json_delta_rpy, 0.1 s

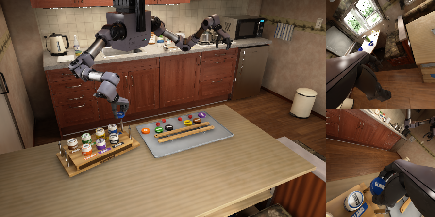R 361 -507 996, 1 1 -100, -19 98 0, 46, tips 14 17 124, 23 78 126, 5 77 125, -12 43 56, -28 40 51. L 539 459 1214, 0 0 -100, -100 -1 0, 66, tips 15 -6 125, 24 -88 125, 5 -87 126, -11 -40 66, -27 -38 59. Base. Camera 1246 -1312 1673, -51 71 -48, 81 59 1

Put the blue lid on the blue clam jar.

{"right": {"position": {"x": -6.2, "y": -11.3, "z": -8.6}, "rotation": {"roll": 0.0, "pitch": -0.1, "yaw": 1.0}, "grip": 0.32}}
